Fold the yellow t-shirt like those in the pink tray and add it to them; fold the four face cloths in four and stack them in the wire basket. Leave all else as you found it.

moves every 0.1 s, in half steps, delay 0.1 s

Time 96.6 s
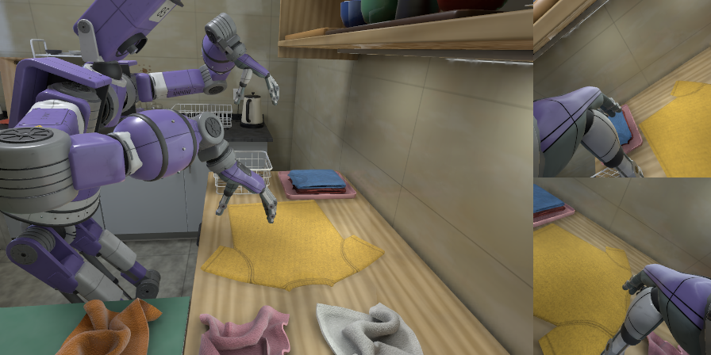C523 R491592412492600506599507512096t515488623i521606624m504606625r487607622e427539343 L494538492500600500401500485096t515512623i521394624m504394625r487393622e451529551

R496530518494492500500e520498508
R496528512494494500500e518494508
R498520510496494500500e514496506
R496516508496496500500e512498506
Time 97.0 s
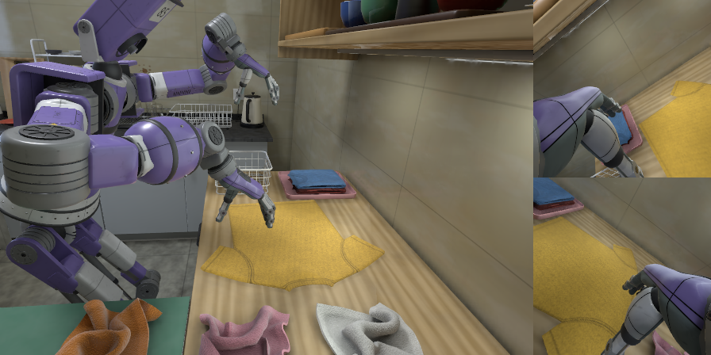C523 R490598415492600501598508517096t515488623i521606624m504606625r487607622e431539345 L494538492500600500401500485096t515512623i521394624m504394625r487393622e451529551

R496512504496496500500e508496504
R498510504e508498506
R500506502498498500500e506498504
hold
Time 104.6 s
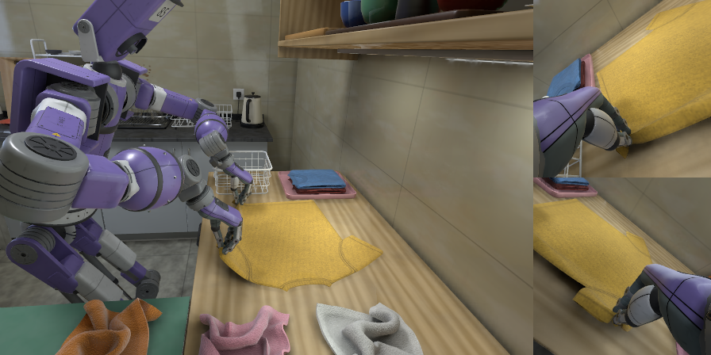C523 R479615414493600499598507519000t515540626i522552626m504550626r488547622e427543344 L482624492490599498402490481000t516460625i521446626m505450625r488453622e439562560

R552454510498500508500 L522484504498500512500
R558458512498500508500 L522486504498500512500
R562466512498500508500 L524488504498500512500e512480496
R564474512498500508500 L526490506498500512500
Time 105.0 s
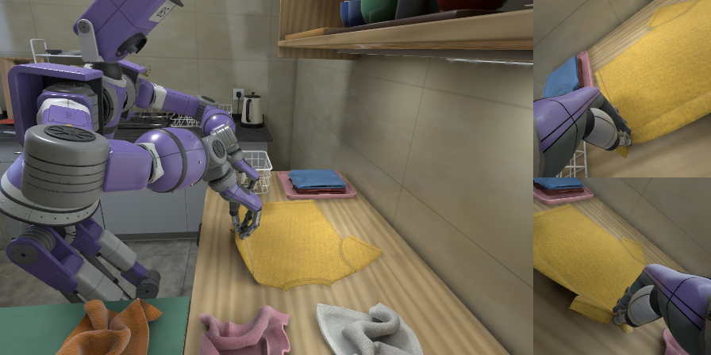C523 R490605417487599498597513519000t515540626i522552626m504550626r488547622e435540347 L486620493481598497404481481000t516460625i521446626m506450625r488453622e441559559

R568480514498500508500 L528492506498500512500
R570486514498500508500 L526496506496500512500
R554494510 L520498504496500510500
R528498506500500502500 L510498502
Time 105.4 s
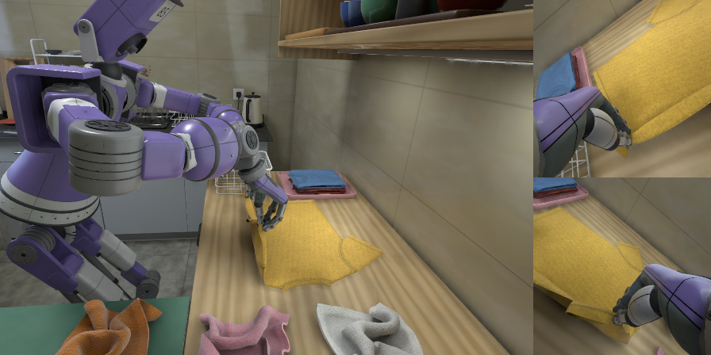C523 R504601419481598496596519519000t515540626i522552626m504550626r488547622e445538354 L491619494472596494406472482000t516460625i521446626m506450625r488453622e443556558

hold
hold
hold
R500500500
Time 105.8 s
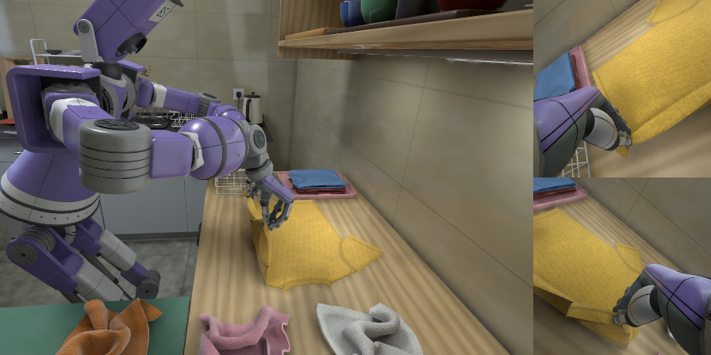C523 R506601420481598496596520519000t515540626i522552626m504550626r488547622e448538356 L492619494471595494406470482000t516460625i521446626m506450625r488453622e444556557

hold
L500502502
hold
hold
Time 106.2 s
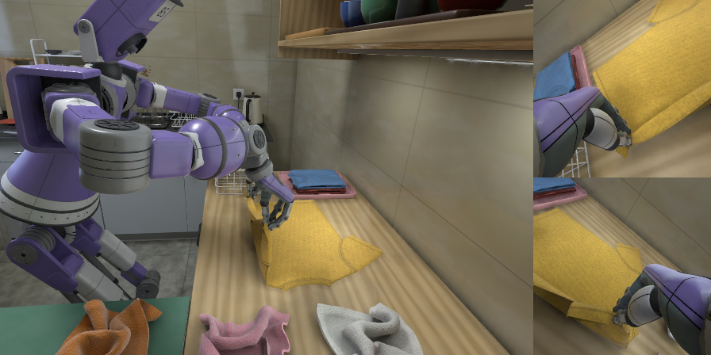C523 R506601420481598496596520519000t515540626i522552626m504550626r488547622e448538356 L492619494471595494406470482000t516460625i521446626m506450625r488453622e444556557

hold
hold
hold
hold
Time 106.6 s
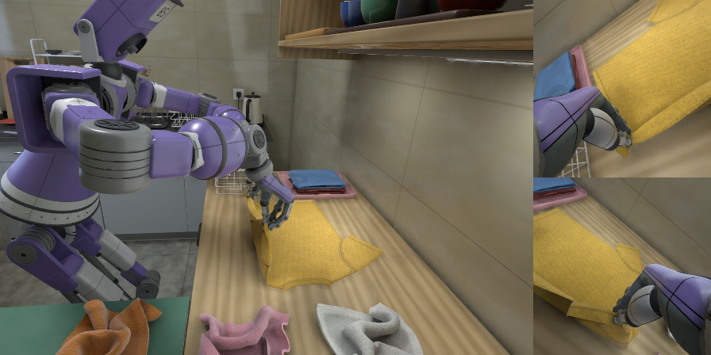C523 R506601420481598496596520519000t515540626i522552626m504550626r488547622e448538356 L492619494471595494406470482000t516460625i521446626m506450625r488453622e443556557

R530504506500502504500e520494516 L510502502500500506500
R558508510498500508500e542494538 L520502504498500510500
R572514514498500508500 L526504506498500512500
R570520514498500508500 L526506504498500512500
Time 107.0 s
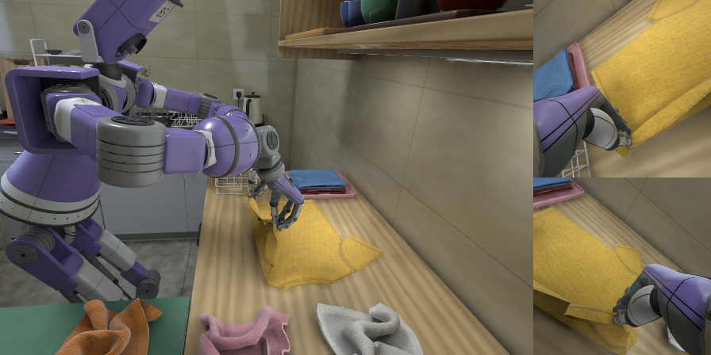C523 R514602421477597496595524519000t515540626i522552626m504550626r488547622e452538359 L494619495466594493408466482000t516460625i521446626m506450625r488453622e444556556

R562526514498500508500 L522510504498500512500
R558530512498500506500 L520512504498500512500
R554538510498500506500 L518514504498500512500
R546544508498500506500 L516514502496500512500
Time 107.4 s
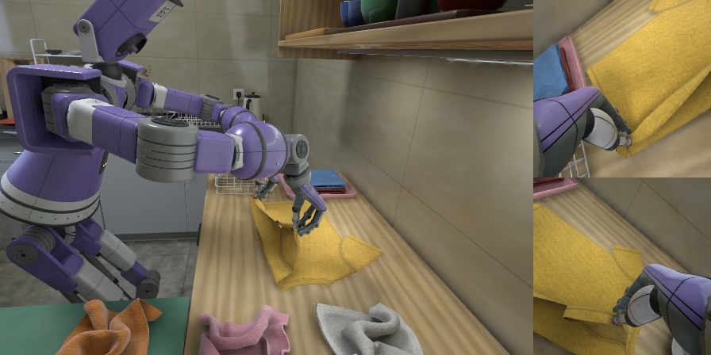C523 R528609424470595494593530518000t515540626i522552626m504550626r488547622e463542374 L499622496457590492412456483000t516460625i521446626m506450625r488453622e448556551

R538546508498500506500 L514514502496500510500
R530548506498500506500 L510516502498500510500
R522544506500500506500 L506514502498500510500
R516540502500500506500e514516536 L506512502498500510500
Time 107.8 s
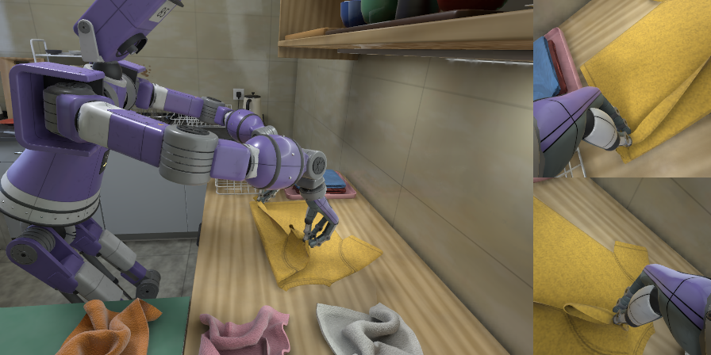C523 R534618425466594493592535518000t515540626i522552626m504550626r488547622e467546381 L501624496450586490415450484000t516460625i521446626m506450625r488453622e449558548

R510536502498500504500 L504512500498500508500
R506530500498500502500 L502510500500500506500
R502524500498500502500 L500508500500500504500
R502516500500500502500 L500506500500500504500
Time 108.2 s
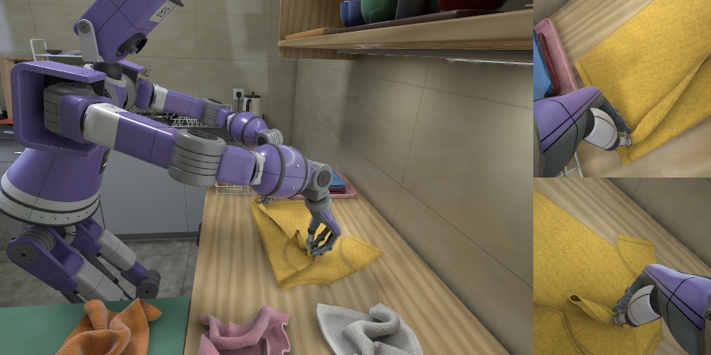C523 R536625425462592493591538518000t515540626i522552626m504550626r488547622e469549388 L501626496446583490418445484000t516460625i521446626m506450625r488453622e450559545

R500510502
R500504500
hold
hold
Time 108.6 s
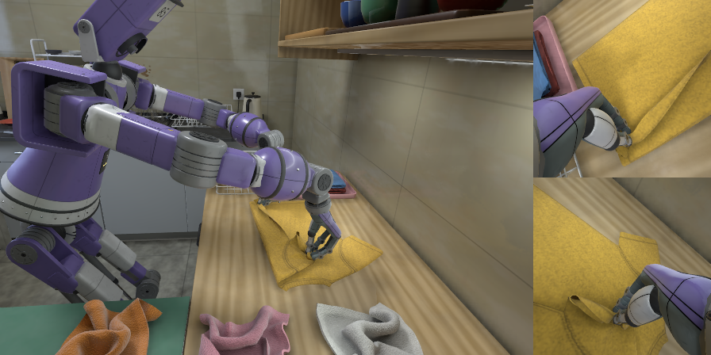C523 R536627426462592493590539518000t515540626i522552626m504550626r488547622e470551389 L501627496444582489419443484000t516460625i521446626m506450625r488453622e450559545

hold
R494500498
R488500498
R482498496
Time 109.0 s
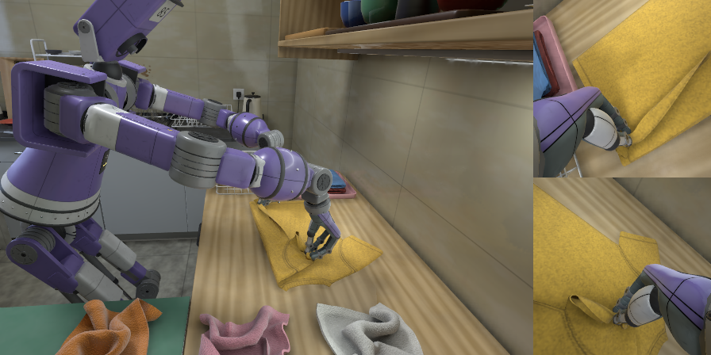C523 R535627425462592493590539518000t515540626i522552626m504550626r488547622e469551389 L501627496445583489419444484000t516460625i521446626m506450625r488453622e450559545

R480498496
R480498496
R484498498
R490500498
